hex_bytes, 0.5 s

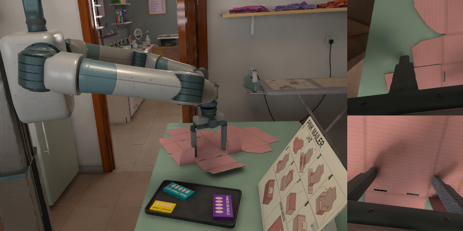R 124 595 1205, 0 100 0, 94 0 35, 128. L 115 578 1494, 0 100 0, 35 0 -94, 0. Base. Camera 610, -2 33 94, 100 6 0

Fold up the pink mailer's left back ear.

8008008008008008000007FE8208DD800800800FF2800800800
